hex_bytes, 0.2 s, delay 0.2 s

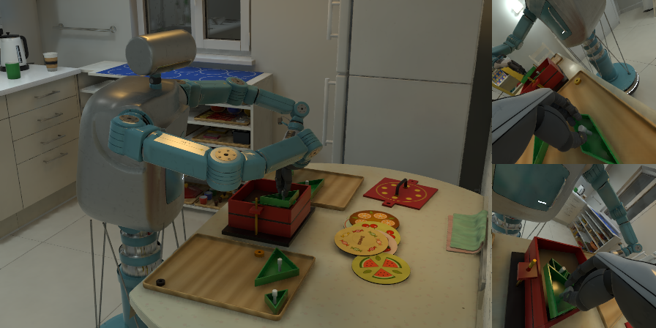R 116 700 1631, -4 100 4, -33 -5 94, 4, tips 15 37 124, 23 57 126, 6 55 125. L 159 795 2127, 0 100 0, 40 0 92, 21, tips 15 -29 124, 24 -65 126, 6 -65 125. Base. Camera 1614, 0 35 94, 100 1 0

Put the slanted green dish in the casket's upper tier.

7FE7E383F800800800FFF8008008008008008008008008007FE80280F800800800C71800800800800800800800800800800800800
